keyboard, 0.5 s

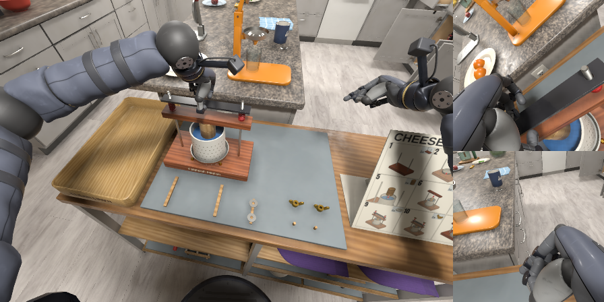R 341 329 459, -58 72 38, 55 0 83, 0, tips 21 44 80, 17 47 124, 6 43 75, -10 40 66, -22 39 60. L -57 344 450, -6 100 -2, -22 -3 -97, 25, tips 16 -19 106, 17 -75 107, 6 -44 74, -10 -41 65, -21 -39 59. Base. Head 2 51. Camera 598, 0 77 63, 100 0 0

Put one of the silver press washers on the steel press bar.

L> d12 r23 s43 e4 ring 0 1 1 little 1 0 1
